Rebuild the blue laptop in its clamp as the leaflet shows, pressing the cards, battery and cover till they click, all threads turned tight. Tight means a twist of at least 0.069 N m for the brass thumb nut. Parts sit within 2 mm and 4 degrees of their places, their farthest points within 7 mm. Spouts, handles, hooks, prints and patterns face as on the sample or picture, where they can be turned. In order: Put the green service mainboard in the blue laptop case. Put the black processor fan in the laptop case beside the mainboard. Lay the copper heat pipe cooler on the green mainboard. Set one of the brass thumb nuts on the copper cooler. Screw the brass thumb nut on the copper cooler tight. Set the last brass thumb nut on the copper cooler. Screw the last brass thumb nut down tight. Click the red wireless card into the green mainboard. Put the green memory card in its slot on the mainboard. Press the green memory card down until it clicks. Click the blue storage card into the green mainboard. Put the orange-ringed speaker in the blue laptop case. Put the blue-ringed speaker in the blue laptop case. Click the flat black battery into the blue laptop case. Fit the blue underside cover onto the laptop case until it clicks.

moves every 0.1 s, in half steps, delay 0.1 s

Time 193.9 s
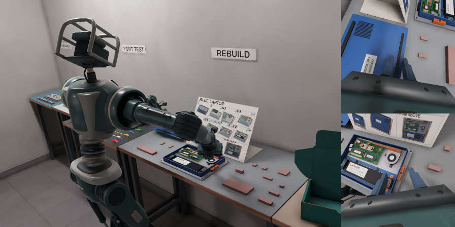C521 R531689576514578560598499478057e501604484 L472696695542578455428499431023e384643685

R512500488504468500500
R513500487504462500500
R514498485506458501500
R514498485508458502500
R517498484509456500500
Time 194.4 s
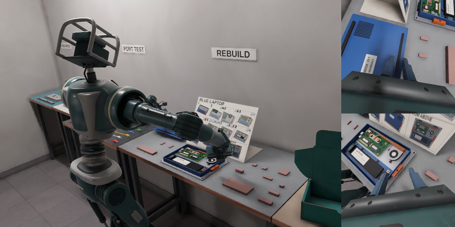C521 R535689572493576565600500510057e502605486 L472696695542578455428499431023e384643685

R524500474508444502500
R531500464509428504500e543534562
R538498459509430504500e549536576
R542498460507450504500
R531500469503472504500 L500500500
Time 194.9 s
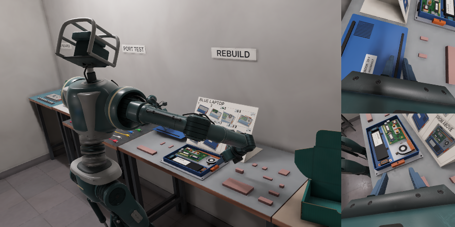C521 R542688564457569558581500559057e511612498 L472696695542579455428499431023e384643685

hold
R503500495
hold
hold
hold
